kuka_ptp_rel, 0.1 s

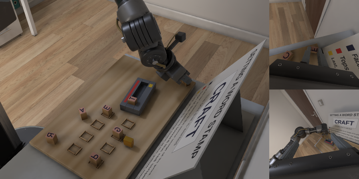R joints 170 41 -135 144 -8 -12 -12, 401 -78 477, 57 75 -33, 67 -66 -34, 110. L joints 95 2 -126 59 -75 -15 21, 706 238 50, 40 49 -78, 78 -63 0, 23. Torso joints 680. Camera 836 -460 680, -29 65 -70, 92 38 -3

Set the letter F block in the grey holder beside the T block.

L: PTP_REL {A1 0.24, A2 0.04, A3 0.12, A4 0.16, A5 -0.20, A6 0.08, A7 0.01}
L: GRIP(0.0)
